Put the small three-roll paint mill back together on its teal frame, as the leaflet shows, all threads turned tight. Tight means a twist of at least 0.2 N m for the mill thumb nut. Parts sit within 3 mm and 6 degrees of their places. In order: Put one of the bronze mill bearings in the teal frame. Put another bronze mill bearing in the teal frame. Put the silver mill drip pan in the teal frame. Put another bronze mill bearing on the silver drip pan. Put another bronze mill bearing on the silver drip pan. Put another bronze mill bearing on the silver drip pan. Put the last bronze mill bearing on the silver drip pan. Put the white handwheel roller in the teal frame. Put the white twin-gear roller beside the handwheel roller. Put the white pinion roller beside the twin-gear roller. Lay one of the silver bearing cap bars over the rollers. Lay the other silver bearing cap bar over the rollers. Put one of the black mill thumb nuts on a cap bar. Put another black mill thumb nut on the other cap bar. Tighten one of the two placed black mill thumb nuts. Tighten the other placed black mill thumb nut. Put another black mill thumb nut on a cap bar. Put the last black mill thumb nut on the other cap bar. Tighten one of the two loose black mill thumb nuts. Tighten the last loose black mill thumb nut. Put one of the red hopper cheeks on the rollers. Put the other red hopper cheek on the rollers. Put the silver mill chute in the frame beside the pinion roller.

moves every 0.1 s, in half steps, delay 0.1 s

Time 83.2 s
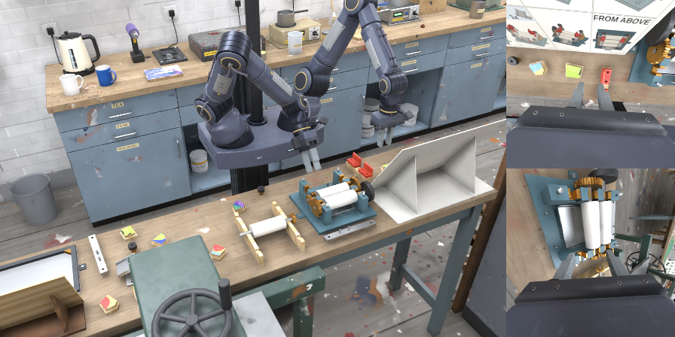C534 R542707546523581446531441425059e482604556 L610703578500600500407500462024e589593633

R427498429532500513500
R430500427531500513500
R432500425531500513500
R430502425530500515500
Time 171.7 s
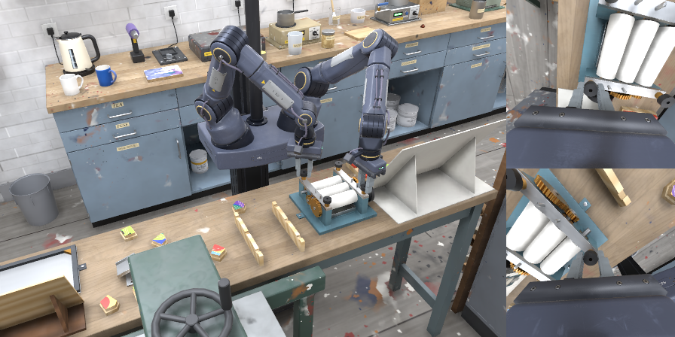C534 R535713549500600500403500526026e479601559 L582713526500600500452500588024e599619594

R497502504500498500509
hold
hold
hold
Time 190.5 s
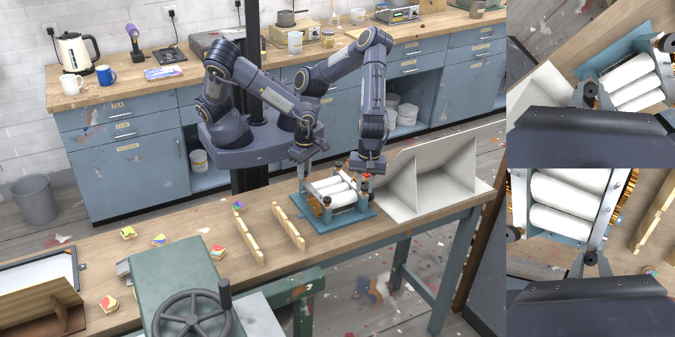C534 R535714549500600500424500435024e474606550 L582714526500600500407500537024e595616593

R497498504502602500500 L500498502500604500500e526524502
R497498504500564500500 L500498502500564500500
R497498504500526500500 L500498502500524500500
hold
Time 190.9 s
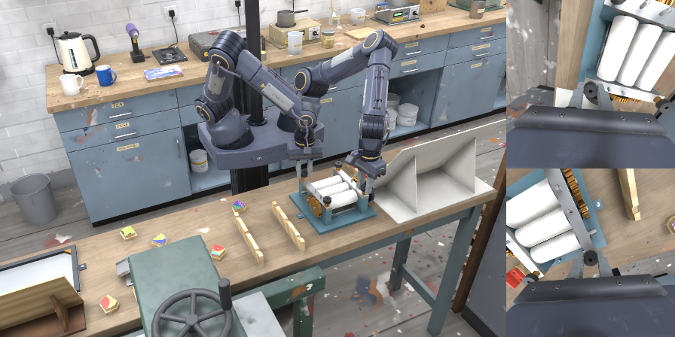C534 R535714549500600500400500495024e478603556 L582714526500600500449500586024e599619594

L500498502500500500500
R497498504500498500511 L500498502500500500511
hold
hold
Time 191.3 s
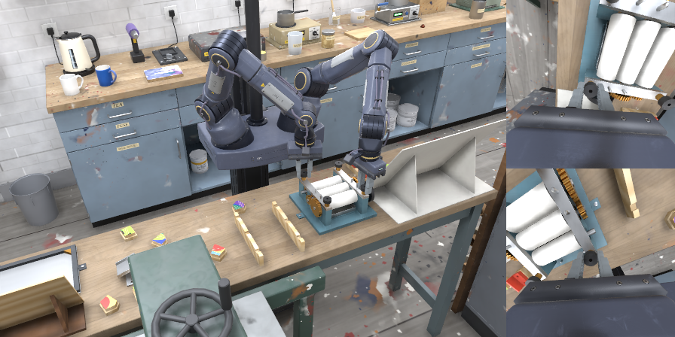C534 R535714549500600500400500498024e478602556 L582714526500600500451500587024e600619594

hold
L496498501
R500498502
R500498500500492500500 L496498501500492500500
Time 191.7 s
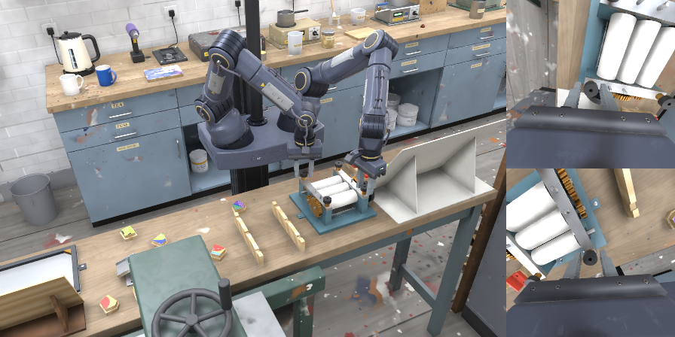C534 R535714549500600500400500498035e478602556 L582714526500600500451500587035e600619594

R500500500500456500500 L498498502500456500500
R498500502500416500500 L498498502500416500500
R498500502500396500500e481522465 L500498502500396500500
R498498502500392500500 L498498502500392500500
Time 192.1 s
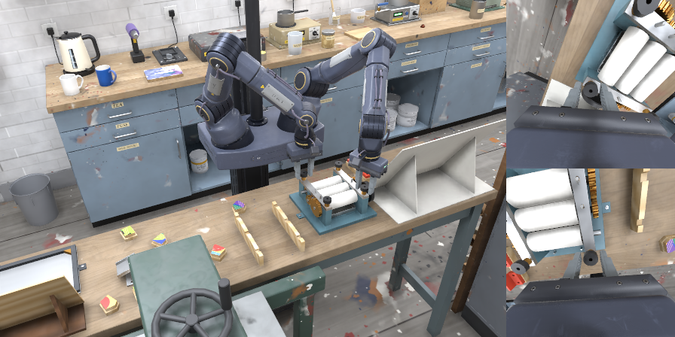C534 R535714549500600500409500460035e476604554 L582714526500600500421500562035e597618594

R498498502500390500500 L498498502500390500500
R500498502500392500500 L498500502500392500500e477490493
R500500502500392500500 L500498502500392500500
R500500500500390500500 L500498502500390500500
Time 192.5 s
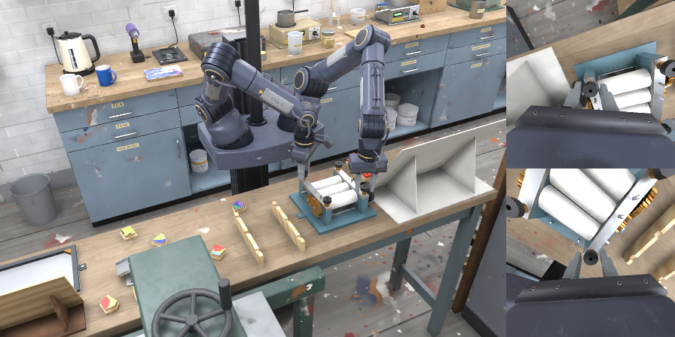C534 R535714549500600500464500407035e473608547 L582714526500600500401500488035e592614593

R498500502500390500500e484528469 L498498500500392500500
R498498502500392500500 L498498502500392500500
R498500502500392500500 L500498502500390500500
R500498500500390500500 L500498502500390500500
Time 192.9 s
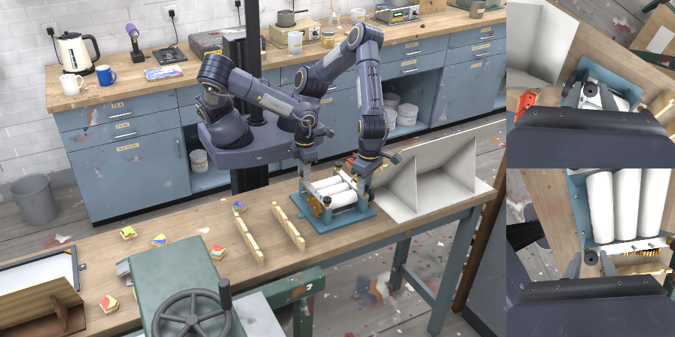C534 R535714549500600500540500408035e469614542 L582714526500600500438500421035e586611591

R500500502500388500500 L500498502500390500500e473494490
R500500502500390500500 L498498502500392500500
R498500502500392500500e487532476 L500498502500392500500
R500498502500392498500 L498498502500390500500
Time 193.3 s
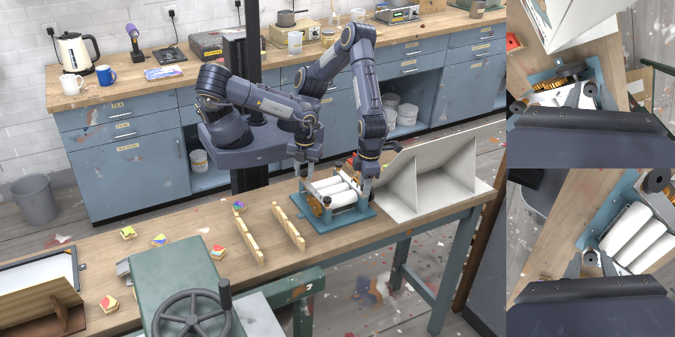C534 R535714549500600500594500465035e467619537 L582714526500600500513500401035e580609590

R500498502500394498500 L498500502500392498500
R498498502498392500500e491530478 L498500502500392498500
R498500502498390500500 L500498502500390500500
R500500502500396500500 L500498502500398500500
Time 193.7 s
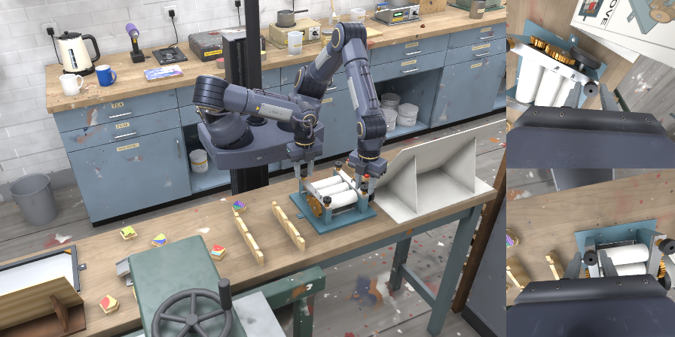C534 R535714549500600500591500541035e465625533 L582714526500600500579500439035e572608588

R500500502500436500500 L500500502500436500500
R500500502500474500500
R500500502500496500500
hold
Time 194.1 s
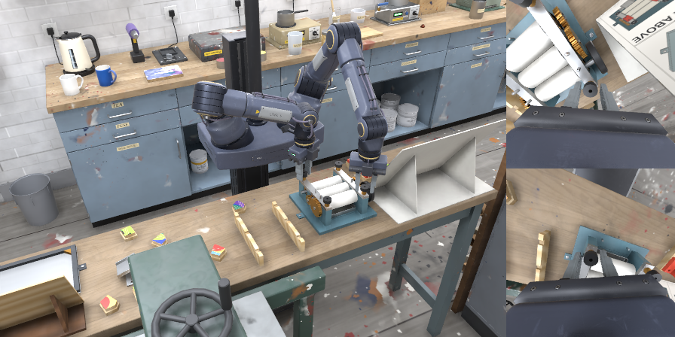C534 R535714549500600500569500573035e464628531 L582714526500600500596500474035e568607586

hold
R498498502500500500465 L498498502500500500465
hold
L500498502
R500500502
hold
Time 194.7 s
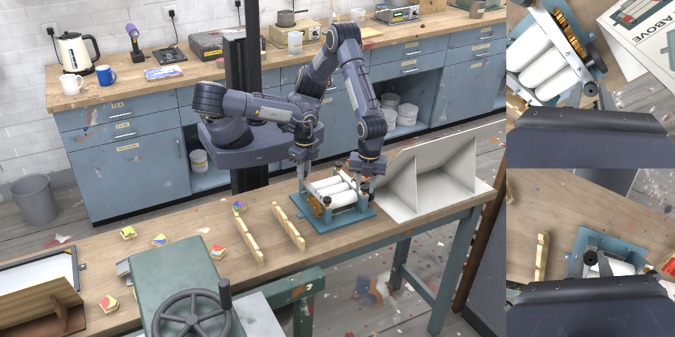C534 R535714549500600500569500573025e464629531 L582714526500600500596500473025e567607586

hold
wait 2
R500500502500544500500 L500498502500544500500e521504505
R500500502500588500500 L500500502500588500500
R500500502500610500500e508476515 L500498502500608500500
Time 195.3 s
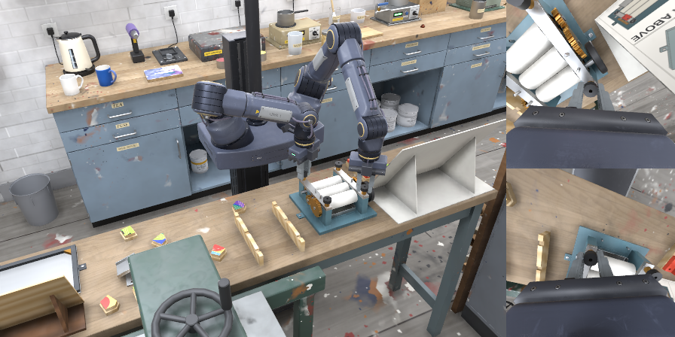C534 R535714549500600500576499565024e464628531 L582714526500600500593500463024e569607587

R500500502500608500500 L500498502500608500500
R498500502500610500500 L500498502500610500500
R498500502500608500500e510474518 L500498502500608500500
R498500502500608500500 L500498502500606500500
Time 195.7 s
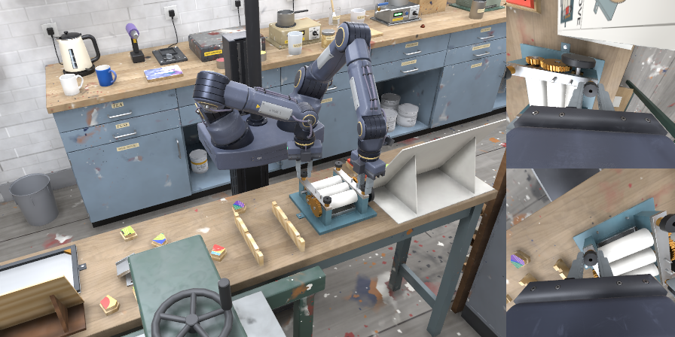C534 R535714549501600500600499492024e466622535 L582714526500600500539500408024e576608589

R498500502500608500500 L500498502500608502500
R498500502500610500500 L500498502500610502500
R498500502500608500500e512480518 L500498502500606500500
R498500502500610500500 L500498502500610500500
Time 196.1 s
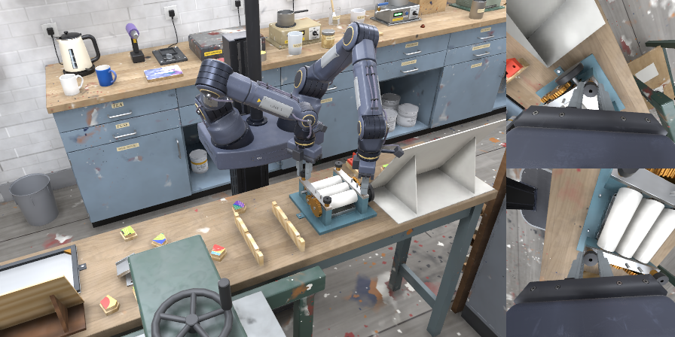C534 R535714549500600500566499425024e468616539 L582714526500600500464500407024e583610590

R498500502500610500500 L500498502500610500500e538518505
R498500502500608500500 L500498502500608500500
R498500502500612500500 L500498502500610500500
R498500502500610500500 L500498502500610500500
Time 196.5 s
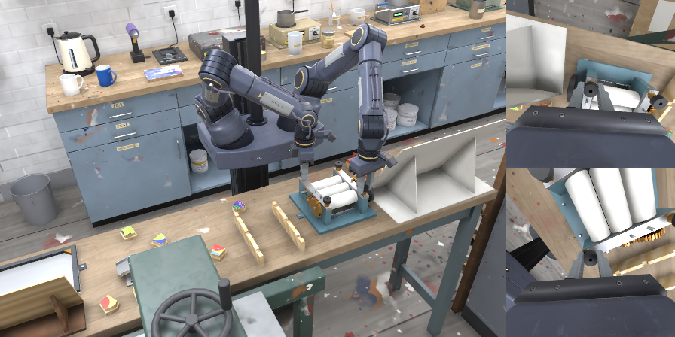C534 R535714549500600499493499400024e471611544 L582714526500600500409500460024e590613592

R498500502500608500500 L500498502500610500500
R498498502500608500500e513484522 L500498502500608500500
R497498504500610500500 L500498502500608500500
R497498504500608500500 L500498502500608500500
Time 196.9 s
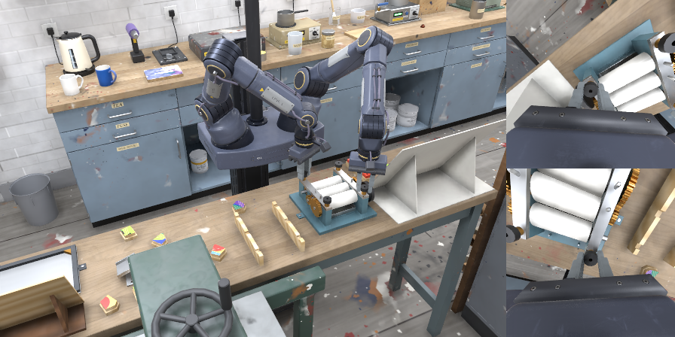C534 R535714549500600500424500435024e474606550 L582714526500600500407500537024e595616593

R497498504500600500500 L500498502500602500500
R497498504500564500500 L500498502500564500500
L500498502500526500500
R497498504500504500500
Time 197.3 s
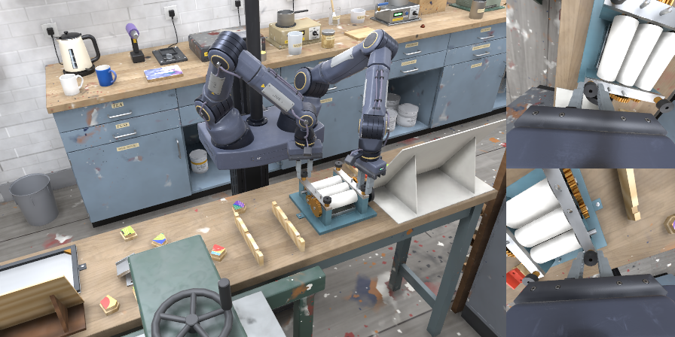C534 R535714549500600500400500496024e478603555 L582714526500600500449500586024e599619594

hold
R497498504500498500511 L500498502500498500511
hold
hold
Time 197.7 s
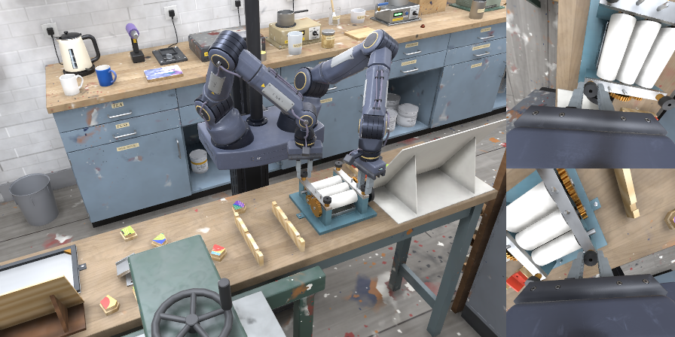C534 R535714549500600500400500498024e478603555 L582714526500600500451500587025e599619594

L498498502
hold
R500498500
R500500500500492500500 L498500502500494500500
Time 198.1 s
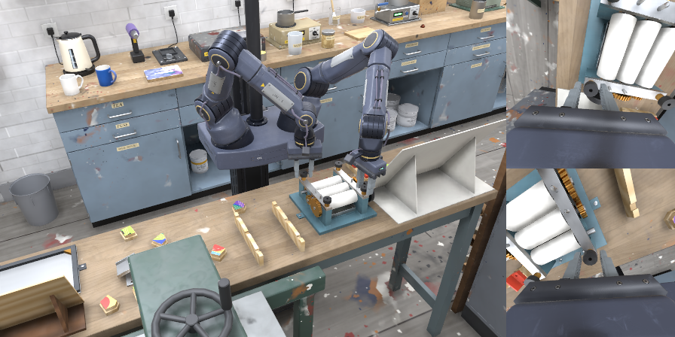C534 R535714549499600500400499497035e478603555 L582714526500600500451500587035e599619594

R500500502500456500500 L498500502500456500500e495500495
R498498502500418500500 L498498502500416500500
R498498502500394500500 L498498502500394500500
R498500502500392500500e481524465 L498496502500392500500
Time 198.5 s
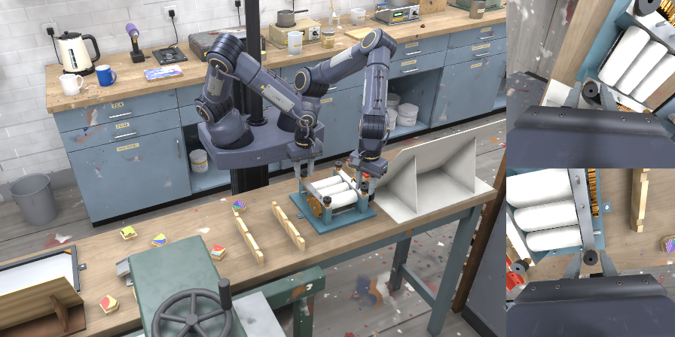C534 R535714549499600500409499459035e476604553 L582714526500600500421500561035e598618594

R498500502500390500500 L498498502500392500500
R500498500500390500500 L498498500500390500500
R500498502500392500500 L498498502500392500500
R500500502500390500500 L500498502500390500500
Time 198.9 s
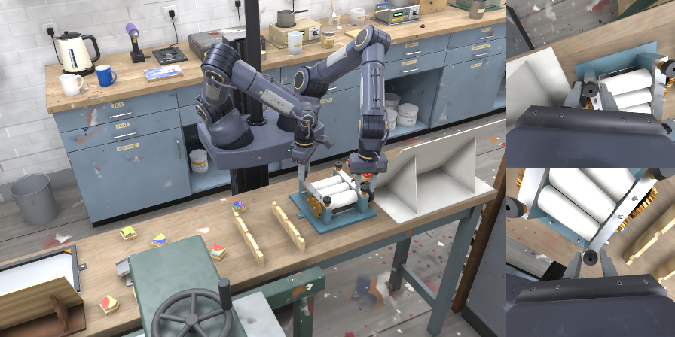C534 R535714549500600500464499407035e473609547 L582714526500600500401500488035e592614592

R498500502500392500500e484528469 L498498502500392500500e477492493
R498500502500392500500 L498498502500390500500
R500500502500392500500 L500498502500392500500
R500498502500392500500 L500498502500392500500
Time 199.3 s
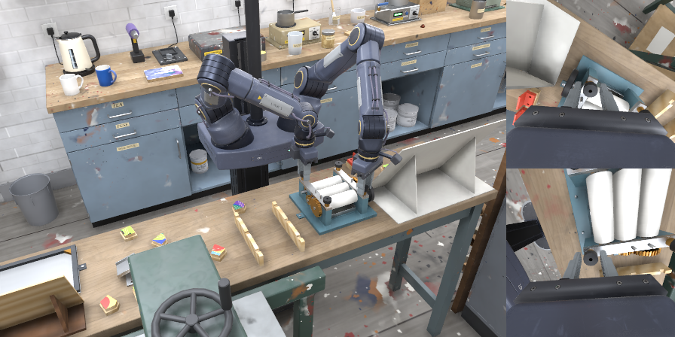C534 R535714549500600500541500409035e469614541 L582714526500600500439500421035e587612591

R500498502500392500500 L500498502500392500500
R498498502500392500500e488532474 L498498502500392500500
R498500502500392500500 L498500502500392500500
R500500502500390500500 L498500502500390498500
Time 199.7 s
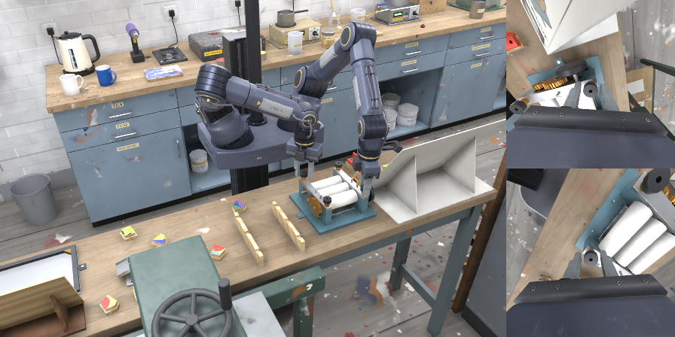C534 R535714549500600500593500464035e467619537 L582714526500600500513500401035e580609590

R500500502500392500500 L500498502500392498500
R500498502500390500500e489534480 L500498502500392500500e471498492
R500498502500390498500 L500498502500390500500
R500500500500400498500 L500500502500398500500
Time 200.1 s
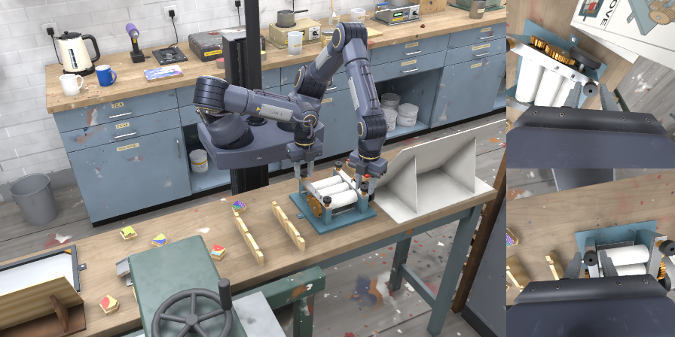C534 R535714549500600500591500541035e465625532 L582714526500600500579500439035e573608588

R498500502500436500500 L498498502498436500500
R500500502500474500500
hold
L502500502500500498500
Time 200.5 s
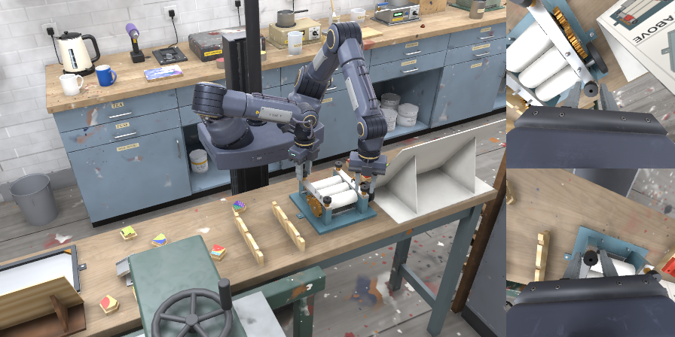C534 R535714549500600501569499573035e464629530 L582714526500600500596500473035e568607587

R498500502498502500465 L500500502500500500465
L498498502500500500500
R500498502500500500500 L500498502
R500498502
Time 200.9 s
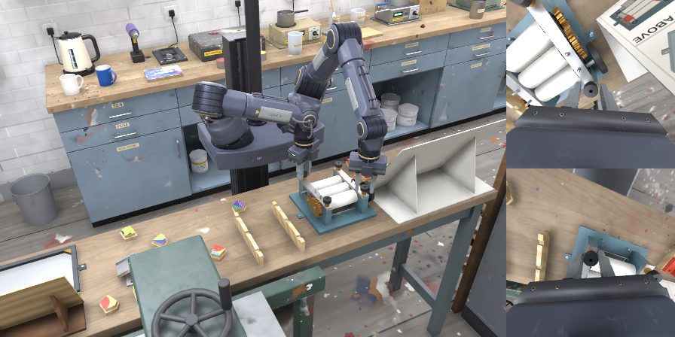C534 R535715549501600500569500572025e464629531 L582714526500600500596500473033e568607587

hold
hold
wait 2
R500498502500544500500 L500500502500544500500
R500498502500588500500e505482509 L500500502500588500500
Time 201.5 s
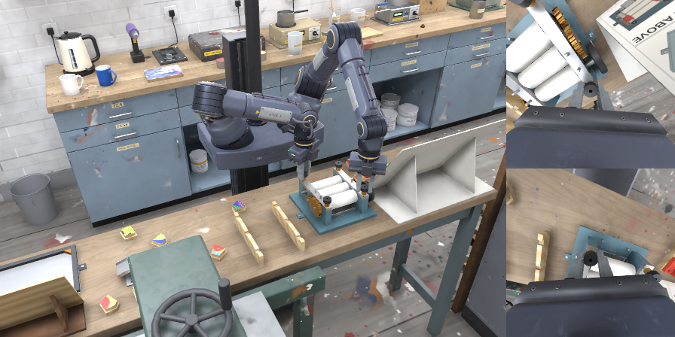C534 R535715549500600500571500570024e464629531 L582714526500600500596500471024e568607587

R500498502500606500500 L500500502500606500500
R500498502500606500500 L500500502500606500500
R498498502500608500500 L500500502500608500500e539512508
R498498502500610500500 L500500502500610500500
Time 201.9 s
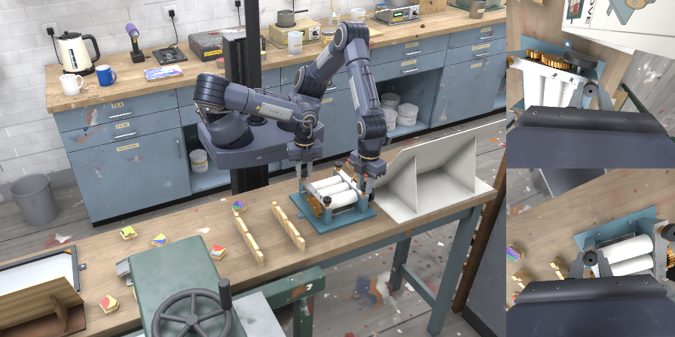C534 R535715549500600500600500502024e466624533 L582714526500600500549500413024e574608588

R498498502500608500500 L500498502500608500500
R498498502500608500500e510476518 L500498502500608500500
R498498502500610500500 L500498502500610500500
R498498502500610500500 L500498502500610500500
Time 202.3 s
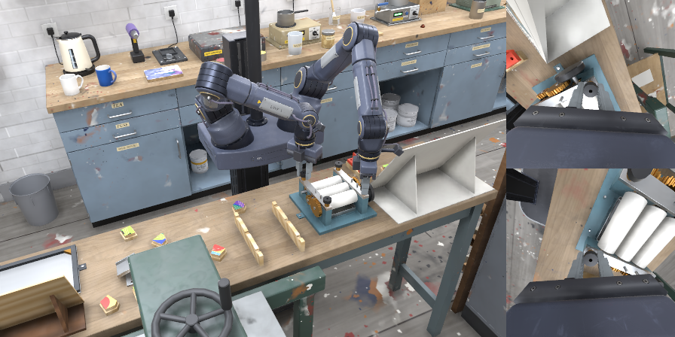C534 R535715549500600500573500432024e468618538 L582714526500600500474500404024e582610590

R498498502500612500500 L500498502500610500500
R498498502500610500500e511478520 L500498502500610500500
R498498502500608500500 L500498502500608500500
R498498502500610500500 L500498502500608500500e534520503
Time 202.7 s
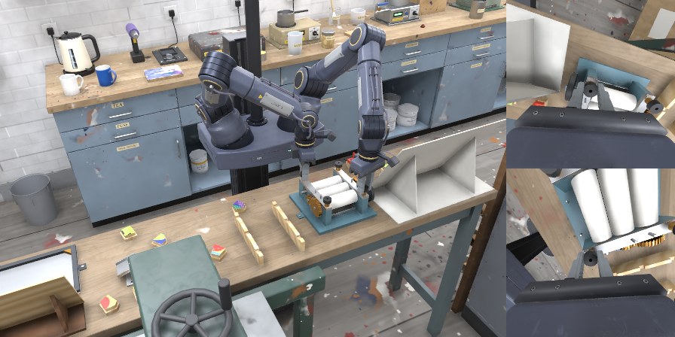C534 R535715549500600500502500400024e470613543 L582714526500600500412500452024e588612591

R498498502500608500500 L500498502500608500500
R498498502500608500500 L500498502500608500500
R498498502500608500500 L500498502500610500500
R497498504500608500500e515484524 L500498502500608500500
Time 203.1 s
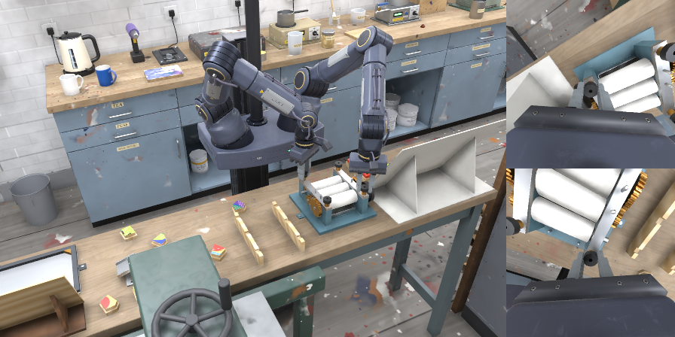C534 R535715549500600500431500428024e474608548 L582714526500600500404500527024e594615593

R497498504500610500500 L500498502500608500500
R497498504500602500500 L500498502500602500500
R497496504500564500500 L500498502500566500500
R497496504500524500500
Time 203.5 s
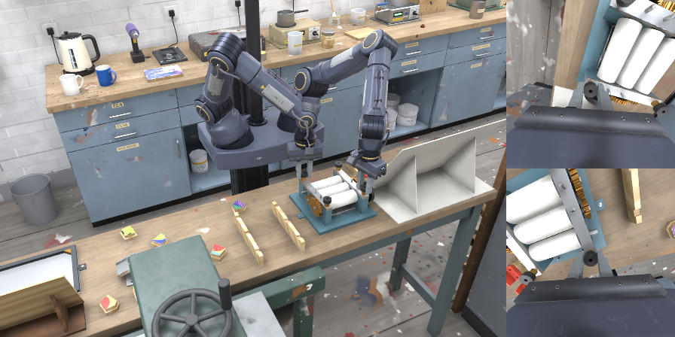C534 R535715549500600500400500493024e477604554 L582714526500600500447500585024e599619594

L500498502500504500500
hold
hold
R497496504500498500511 L500498502500498500511
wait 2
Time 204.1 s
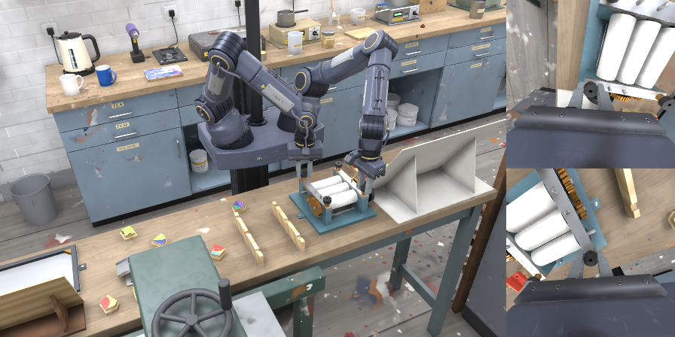C534 R535715549500600500400500498024e478603555 L582714526500600500451500587024e600619594

hold
hold
hold
R500500500500492500500 L496500501500492500500
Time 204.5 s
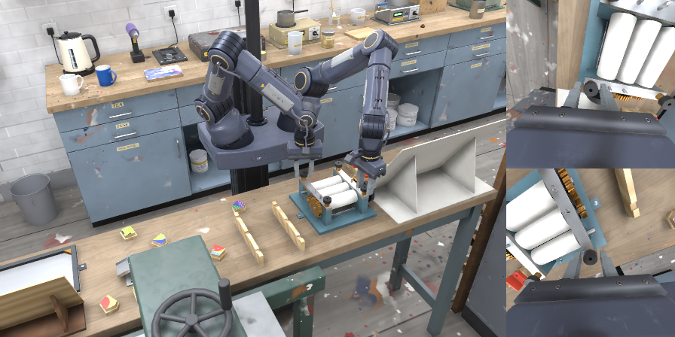C534 R535714549500600500400500498035e477603555 L582714526500600500451500587035e600619594

R500500500500456500500 L496498501500456500500
R498500502500416500500 L498498502500416500500e487492494
R498500502500394500500 L498498500500396500500
R500500502500390500500e481524465 L498498502500390500500
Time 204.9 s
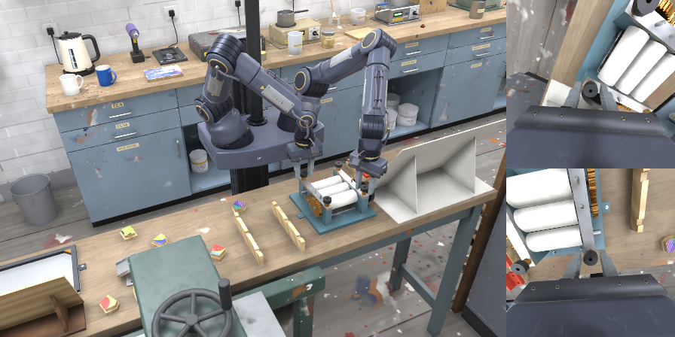C534 R535714549500600500409500459035e476604553 L582714526500600500421500561035e598618593

R500498502500392500500 L500498502500392500500
R498498502500394500500 L500498502500392500500
R498498502500390500500 L500498502500390500500
R498500502500390500500 L498498502500390498500
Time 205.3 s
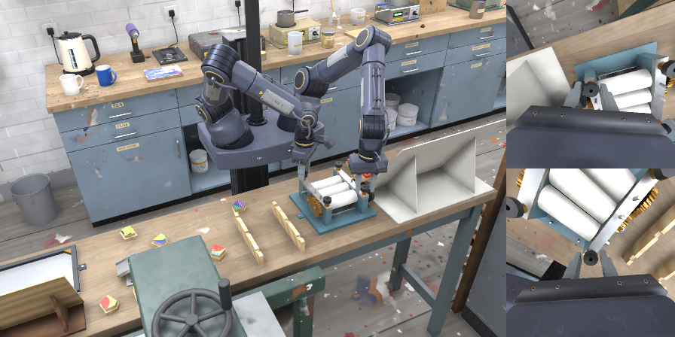C534 R535714549499600500464500407035e473609547 L582714526500600500401500488035e593615592

R500500502500390500500e484530469 L498498502500390500500
R500500502500390500500 L498498502500390500500
R500498500500392500500 L500498502500392500500
R500498502500392500500 L500498502500392500500e475492492
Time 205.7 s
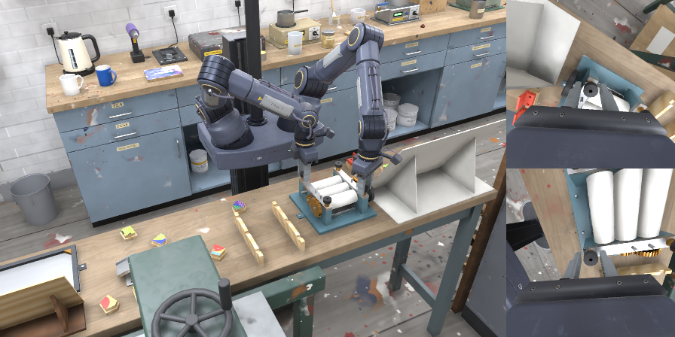C534 R535714549500600500541500409035e469614541 L582714526500600500439500421035e586611591

R498500502500392500500 L500498502500392500500
R500500502500392498500 L500498502500392500500
R500498502500392498500e487532476 L498498502500392498500
R498498502500398500500 L498498502500398498500
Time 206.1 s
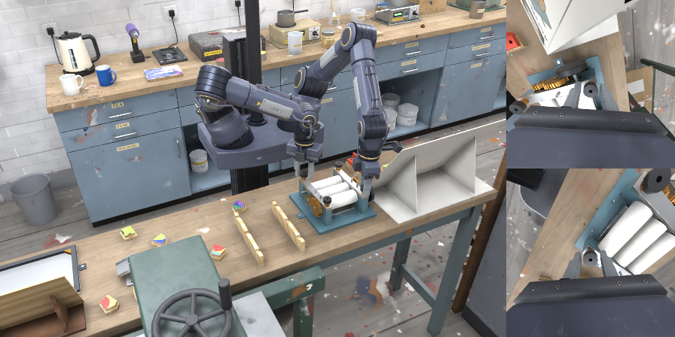C534 R535714549500600500593500464035e467619537 L582714526500600500512500401035e580609590

R498500502500434500500 L498500502500434500500
R500500502500472500500
L502500502500496500500
hold
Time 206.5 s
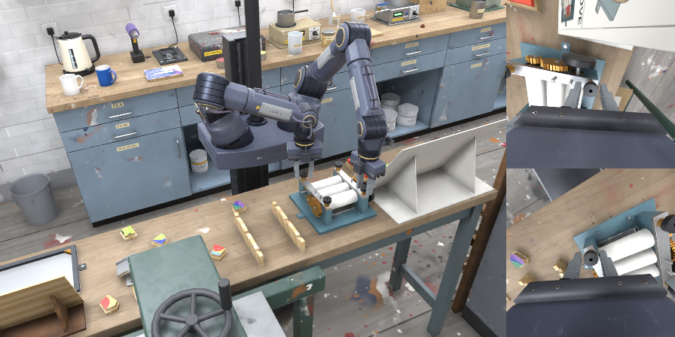C534 R535714549500600500600500503035e465623534 L582714526500600500549500413035e576608588

hold
R498500502500502500465 L498498502498502500465
hold
L500498502500500500500
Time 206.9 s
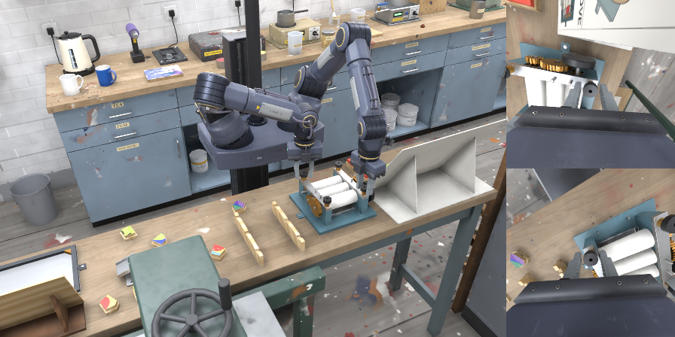C534 R535715549500600500600500502035e466623534 L582714526500600500549500413035e576608588

R500498502
L500500502
hold
hold
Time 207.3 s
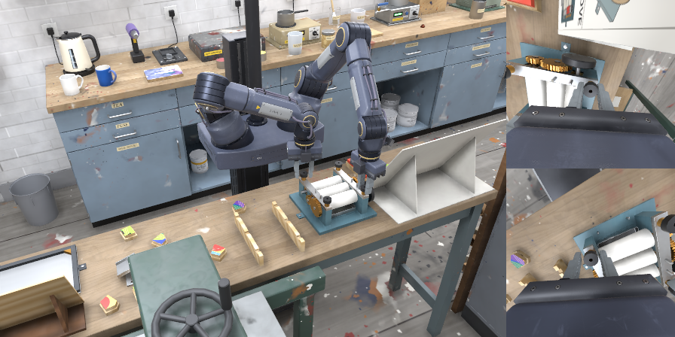C534 R535715549500600500600500502031e466623534 L582714526500600500549500413024e576608588

hold
hold
hold
R498500502498544500500 L500500502500544500500
R498500502498588500500e508480515 L500500502500590500500
